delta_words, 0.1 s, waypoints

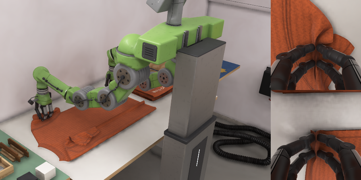R -87 960 1904, -1 100 0, 78 1 -62, 0, tips 19 -7 147, 18 9 147, -18 8 147, -18 -8 147. L -436 960 1553, 0 100 0, -78 0 62, 1, tips 18 8 147, 18 -9 147, -18 -8 147, -18 9 147. Base. Camera 1776, 3 44 90, 100 -6 0

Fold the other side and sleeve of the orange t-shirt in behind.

R right 1 up 1 near 1 tipaway 0 close 1t500533477i500454465m500455465r500545464 L right 1 up 3 tipnear 1 ccw 1 close 1t500468478i500544466m500544465r500455465 B500500500
